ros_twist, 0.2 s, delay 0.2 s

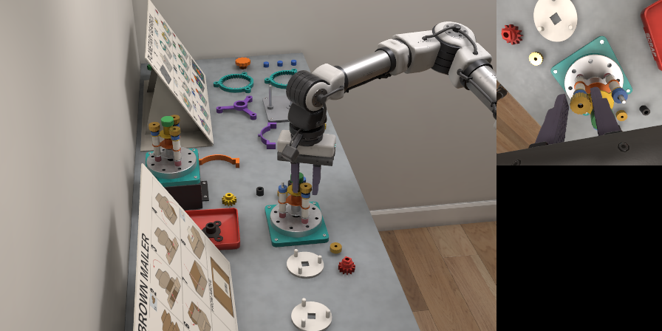R 661 -197 925, 0 0 -100, 94 -35 0, 29. Base. Camera 900 930 1740, -9 -83 -55, -99 12 -3

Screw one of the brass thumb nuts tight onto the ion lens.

twist: {linear: {x: -0.008, y: -0.004, z: 0.001}, angular: {x: 0.00, y: -0.04, z: 2.06}}
gripper: {position: 0.029}
cmd_vel: {linear: {x: 0.000, y: 0.000}, angular: {z: 0.00}}
